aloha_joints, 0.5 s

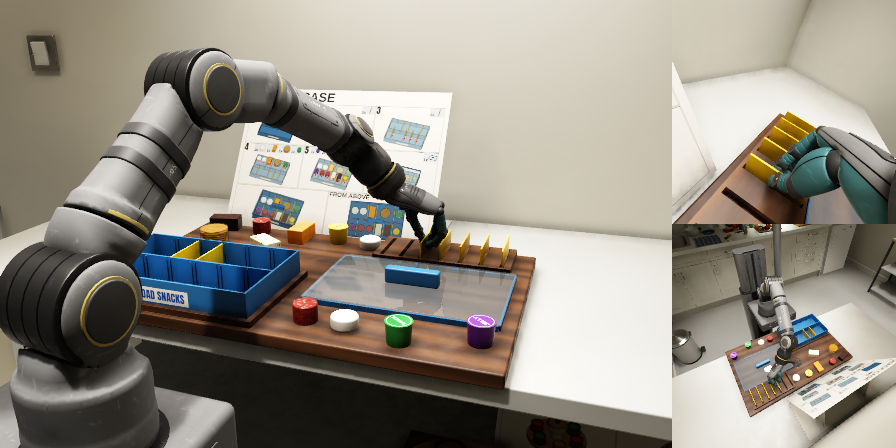R joints 8 41 -7 75 -41 45 109, 614 -211 54, 34 0 -94, 0 -100 0, 0, tips 13 35 104, 18 44 106, 3 45 105. Torso joints 492. Base. Camera -365 -441 406, 88 35 -31, 36 -93 -2
[0.132, 0.709, -0.127, 1.317, -0.710, 0.783, 1.908, 0.00, 0.013, 0.035, 0.104, 0.018, 0.044, 0.106, 0.003, 0.045, 0.105, 0.492, 0.000, 0.000, 0.000]

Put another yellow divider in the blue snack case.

[0.125, 0.615, -0.110, 1.308, -0.679, 0.887, 1.832, 0.00, 0.015, 0.051, 0.098, 0.016, 0.032, 0.101, 0.004, 0.041, 0.103, 0.492, 0.000, 0.000, 0.000]
